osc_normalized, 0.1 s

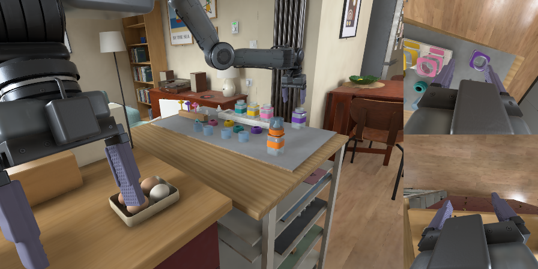R 385 -342 279, 33 -9 -94, -2 -100 9, 94. L 359 715 148, 3 22 -97, 99 -15 -1, 72. Base. Camera 588 -433 436, -52 77 -37, 84 53 -7

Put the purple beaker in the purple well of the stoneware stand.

[0.000, 0.000, 0.000, 0.000, 0.000, 0.000, -1.00, 0.045, 0.004, -0.013, -0.013, -0.002, -0.104, -0.52, 0.000, 0.000, 0.000]
